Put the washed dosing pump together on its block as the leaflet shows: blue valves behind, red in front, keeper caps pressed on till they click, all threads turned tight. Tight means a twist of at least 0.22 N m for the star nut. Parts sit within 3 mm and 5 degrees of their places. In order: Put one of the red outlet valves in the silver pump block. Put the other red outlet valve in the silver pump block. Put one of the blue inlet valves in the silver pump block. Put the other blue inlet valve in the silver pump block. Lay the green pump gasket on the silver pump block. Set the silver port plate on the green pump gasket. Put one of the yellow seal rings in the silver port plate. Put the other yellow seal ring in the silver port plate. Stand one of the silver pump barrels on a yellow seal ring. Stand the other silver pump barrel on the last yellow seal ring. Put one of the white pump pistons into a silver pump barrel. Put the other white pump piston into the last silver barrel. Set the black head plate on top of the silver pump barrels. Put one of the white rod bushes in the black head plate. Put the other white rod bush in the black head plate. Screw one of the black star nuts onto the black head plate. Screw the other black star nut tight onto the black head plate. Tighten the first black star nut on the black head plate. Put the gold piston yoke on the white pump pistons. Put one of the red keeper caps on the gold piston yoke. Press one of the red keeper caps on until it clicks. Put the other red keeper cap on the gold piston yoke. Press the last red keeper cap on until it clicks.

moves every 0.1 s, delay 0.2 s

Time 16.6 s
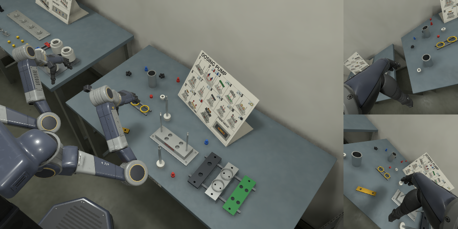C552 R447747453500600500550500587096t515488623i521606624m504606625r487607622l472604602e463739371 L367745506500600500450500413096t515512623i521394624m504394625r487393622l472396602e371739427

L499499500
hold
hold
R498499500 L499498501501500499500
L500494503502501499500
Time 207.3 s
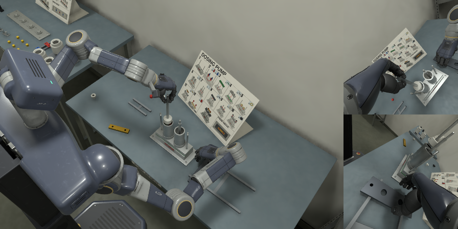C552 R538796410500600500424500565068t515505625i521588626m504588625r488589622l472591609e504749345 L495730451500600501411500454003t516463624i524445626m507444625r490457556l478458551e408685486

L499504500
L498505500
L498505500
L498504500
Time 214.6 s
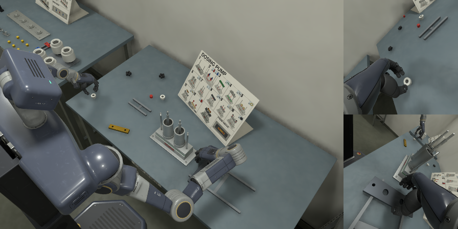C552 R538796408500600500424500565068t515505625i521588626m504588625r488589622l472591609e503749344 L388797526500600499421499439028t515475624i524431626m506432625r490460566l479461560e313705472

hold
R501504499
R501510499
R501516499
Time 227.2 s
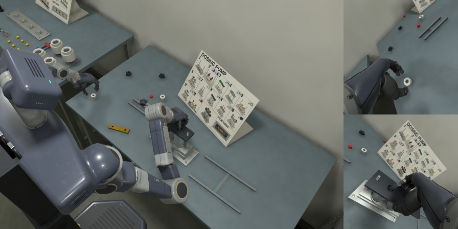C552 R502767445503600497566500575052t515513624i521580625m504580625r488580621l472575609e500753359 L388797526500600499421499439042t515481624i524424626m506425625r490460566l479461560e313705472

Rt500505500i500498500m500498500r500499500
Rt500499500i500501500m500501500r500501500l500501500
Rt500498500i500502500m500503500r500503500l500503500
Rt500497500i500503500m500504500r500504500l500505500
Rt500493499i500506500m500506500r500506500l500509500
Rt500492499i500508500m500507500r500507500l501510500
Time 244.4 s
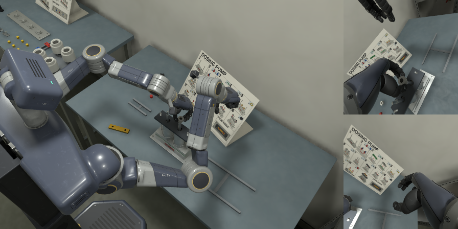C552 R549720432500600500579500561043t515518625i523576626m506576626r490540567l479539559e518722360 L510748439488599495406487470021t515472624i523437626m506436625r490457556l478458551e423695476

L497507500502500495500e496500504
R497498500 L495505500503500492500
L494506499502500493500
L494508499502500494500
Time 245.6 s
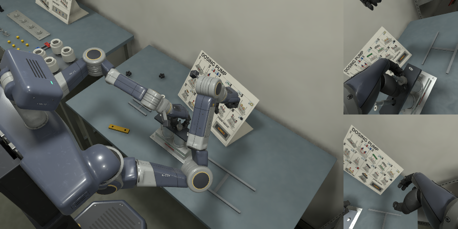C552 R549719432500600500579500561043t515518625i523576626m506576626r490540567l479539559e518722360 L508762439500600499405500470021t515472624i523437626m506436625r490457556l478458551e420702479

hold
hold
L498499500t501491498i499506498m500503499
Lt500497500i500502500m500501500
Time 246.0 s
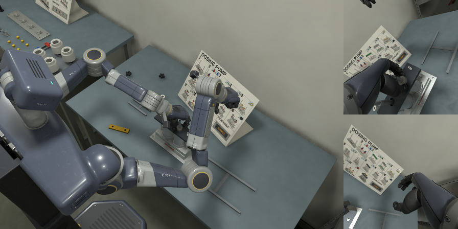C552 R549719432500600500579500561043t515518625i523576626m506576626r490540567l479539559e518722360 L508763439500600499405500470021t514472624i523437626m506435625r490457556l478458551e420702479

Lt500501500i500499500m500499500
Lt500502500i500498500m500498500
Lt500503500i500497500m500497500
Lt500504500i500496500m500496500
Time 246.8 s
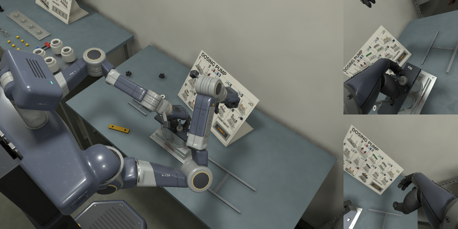C552 R549719432500600500579500561043t515518625i523576626m506576626r490540567l479539559e518722360 L508763439500600499405500470037t515480625i524428626m506427625r490458558l478459552e420702479

Lr500500504l501502503
Ll501501503
L498498500r500500502
L498491500r500500502
L499483500
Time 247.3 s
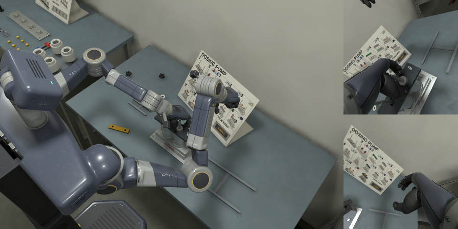C552 R549719432500600500579500561043t515518625i523576626m506576626r490540567l479539559e518722360 L508763439500600499405500470042t515482625i524425625m506425625r490459564l479461558e420702479

L499472500r500501501l500500501
L498464500e498481501
L498463500e500480499
L498467502500499500500e498483500
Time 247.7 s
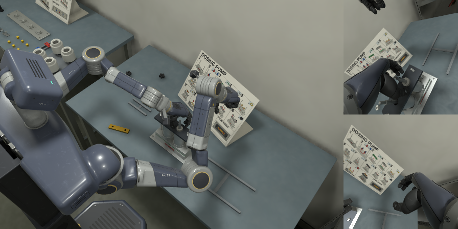C552 R549719432500600500579500561043t515518625i523576626m506576626r490540567l479539559e518722360 L508757439500600499405500470042t515482625i524425625m506425625r490459566l479461559e419699479

L499478508500497500500
L500490516500496500500
L501504527500496500500
L501515536500496500500
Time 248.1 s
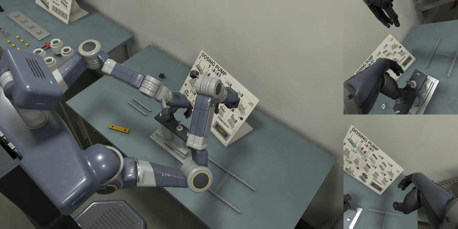C552 R549719431500600500579500561043t515518625i523576626m506576626r490540567l479539559e518722360 L508743440500600499405500468042t515482625i524425625m506425625r490460566l479461560e419692479

L501523542501496500500
L501526543501496499500e489514509
L501527543500496499500e490515508
L501527544500495500500e491515506
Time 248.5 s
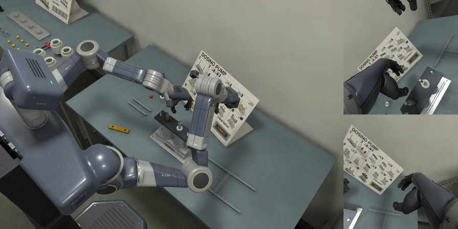C552 R549719432500600500579500561043t515518625i523576626m506576626r490540567l479539559e518722360 L510749455500600499407500462042t515482625i524425625m506425625r490460566l479461560e415696483

L499528543500495500500
L496528543500495499500
L492528542501495499500
R498499500 L487528541501495500500
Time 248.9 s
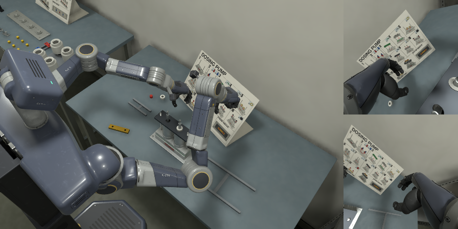C552 R549720432500600500579500561043t515518625i523576626m506576626r490540567l479539559e518722360 L510761474500600499410499456042t515482625i524425625m506425625r490460566l479461560e411702486

L482528539500496500500e486514506
L478528539500496499500e484514507
L476527537500495499500e482513507
L474527536501495500500
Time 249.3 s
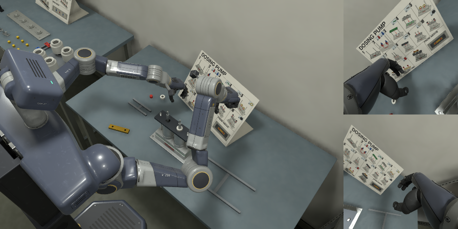C552 R549719432500600500579500561043t515518625i523576626m506576626r490540567l479539559e518722360 L506774492500600499413500450042t515482625i524425625m506425625r490460566l479461560e405709488

L474527535501496500500
L474527535500496500500
L476525533500495500500
L479522528500496500500e492511499
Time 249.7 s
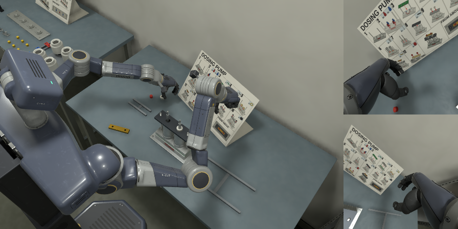C552 R549719432500600500579500561043t515518625i523576626m506576626r490540567l479539559e518722360 L496786508500600500417500444042t515482625i524425625m506425625r490460566l479461560e397715491

L484516520500497500500e496507499
L490510513e499504499
L495504506e501503499
L498500501
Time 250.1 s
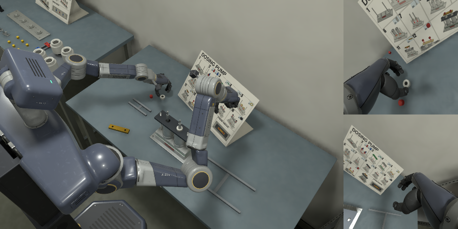C552 R549719432500600500579500561043t515518625i523576626m506576626r490540567l479539559e518722360 L487796521500600499420500440042t515482625i524425625m506425625r490460566l479461560e392720492

hold
hold
hold
hold
hold
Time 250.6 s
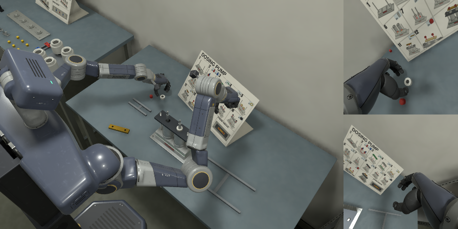C552 R549719432500600500579500561043t515518625i523576626m506576626r490540567l479539559e518722360 L486797522500600500421500439042t515482625i524425625m506425625r490460566l479461560e391721492

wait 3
L499499499
hold
hold
L500504499
L500510499
L500515499
L500518499
L500516499501500499500
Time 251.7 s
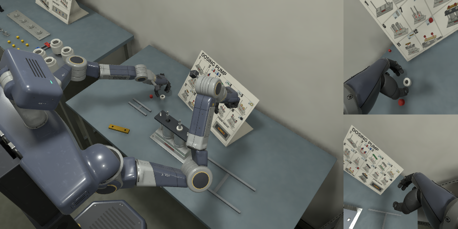C552 R549719432500600500579500561043t515518625i523576626m506576626r490540567l479539559e518722360 L487799522500600500421500439042t515482625i524425625m506425625r490460566l479461560e392722491

L498511499
L498505499
hold
hold
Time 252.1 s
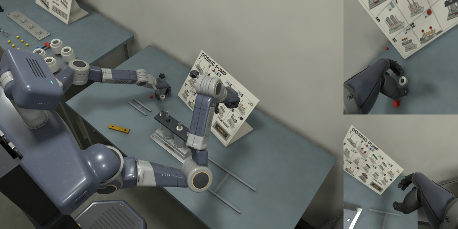C552 R549719432500600500579500561043t515518625i523576626m506576626r490540567l479539559e518722360 L487806522501600500421501439042t515482625i524425625m506425625r490460566l479461560e394726489

hold
Lt500494500i500504500m500505500
hold
Lt500495500i500504500m500505500
Lt500495500i500504500m500505500
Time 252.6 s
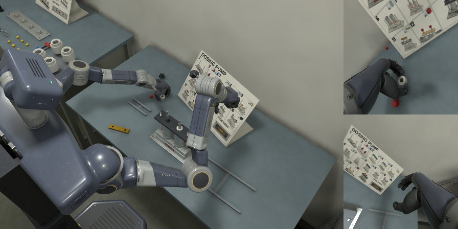C552 R549719432500600500579500561043t515518625i523576626m506576626r490540567l479539559e518722360 L487807522501600500421501439037t515479625i524427625m506428625r490460566l479461560e394727489

Lt500495500i500504500m500505500
Lt500495500i500504500m500505500
Lt500495500i500504500m500505500
Lt500500499i500504501m501500500
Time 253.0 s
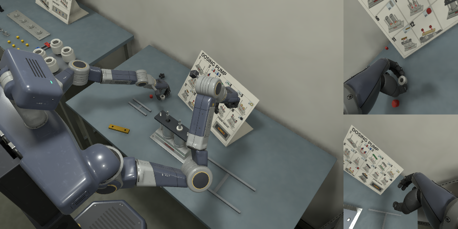C552 R549719432500600500579500561043t515518625i523576626m506576626r490540567l479539559e518722360 L487807522501600500421501439025t515473625i524432625m506434625r490460566l479461560e394727489

Li500504500m500500499
Li500505500
Lt500494499i500501499m500504499
Lt501488498i499502499m500505499r500500497l500499498
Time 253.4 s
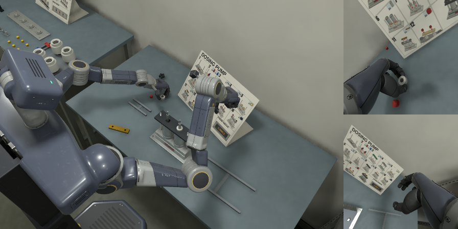C552 R549719432500600500579500561043t515518625i523576626m506576626r490540567l479539559e518722360 L487807522501600500421501439024t515474624i524436626m506434625r490460566l479461560e394727489

Lt501492499i500500499m500503499l501500497
Lt500493499i500503499m500504499r500500497l501500497
Lt500492498m500505498r500500497l501500497
Li499504499r500500497
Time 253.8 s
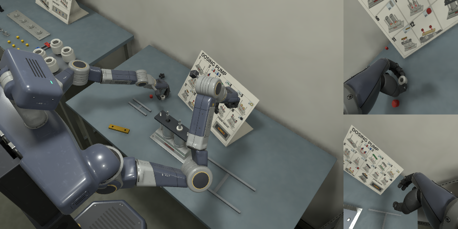C552 R549719432500600500579500561043t515518625i523576626m506576626r490540567l479539559e518722360 L487807522501600500421501439021t516471624i524435625m506435625r490460564l479461557e394727489

Lt500491498r500500497l500500498
Li499504499r500500497l500500498
Lm500505498l500499498
Lr500499498l500499498
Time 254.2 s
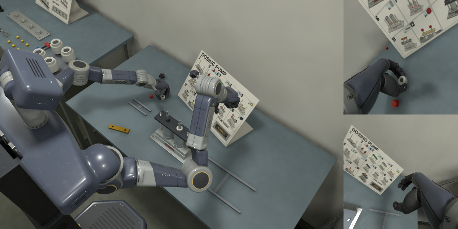C552 R549719432500600500579500561043t515518625i523576626m506576626r490540567l479539559e518722360 L487807522501600500421501439021t515471624i524436625m506435625r490460560l479461555e394727489

Lt501490498m500506498r500499498
Ll500499499
Lr500499499l500499499
Lm499506498
L499495499t501489497i499505499r499499499l500499499
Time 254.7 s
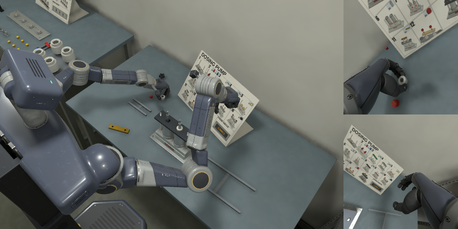C552 R549719432500600500579500561043t515518625i523576626m506576626r490540567l479539559e518722360 L487807522501600500421501439021t516471625i524436625m507436625r490459557l479460552e394727489

L499487499r499499499
L499475500r499499499
L499463500500501500500r500498499e494481508
L499454497500502500500t500489497e494474510
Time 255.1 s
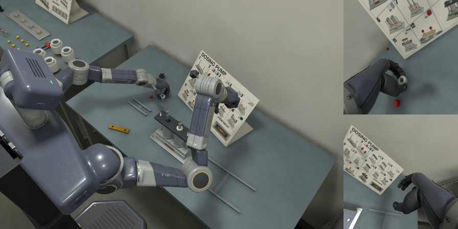C552 R549719432500600500579500561043t515518625i523576626m506576626r490540567l479539559e518722360 L487804522500600500421501439021t516471624i524436625m506436625r490458556l478458551e393726489

L499449493500502501500r500499500e494473509
L500449486499502501500m500507498e494474507
L502452478499503500500e495476505
L503458469500503500500e499479503
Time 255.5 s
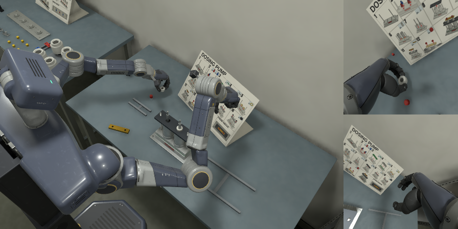C552 R549719432500600500579500561043t515518625i523576626m506576626r490540567l479539559e518722360 L487786521500600501419501441020t516471624i524436625m506436625r490457556l478458551e389715494

L504464462500503500500e501479502
L505469457
L505472454499502501500
L505472453499503501500
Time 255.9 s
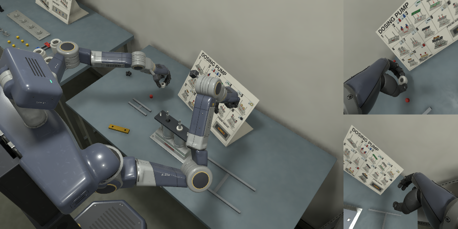C552 R549719432500600500579500561043t515518625i523576626m506576626r490540567l479539559e518722360 L489767509501600501417501444020t516471624i524436625m506436625r490457556l478458551e387705496

L505473453500503500500
L505473454500502500500e515483495
L504473454500502500500e518480493
L504473453500502500500
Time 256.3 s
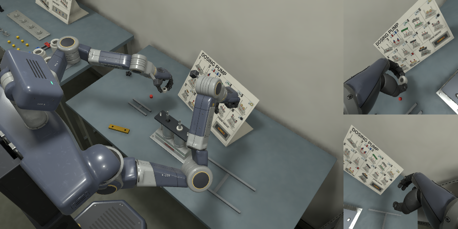C552 R549719432500600500579500561043t515518625i523576626m506576626r490540567l479539559e518722360 L491756489500600500415500447020t516471624i524436625m506436625r490457556l478458551e391698495

L505473453499502500500
L505475454499503501500
L504479456e523486487
L503487463500502500500e520490488
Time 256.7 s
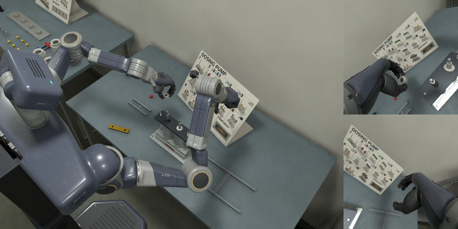C552 R549719432500600500579500561043t515518625i523576626m506576626r490540567l479539559e518722360 L493744469501600500414501449020t516471624i524436625m506436625r490457556l478458551e399691491

L502497473500502500500e514497492
L501506484500502500500e510504495
L499512493e504507499
L498511498e500505501
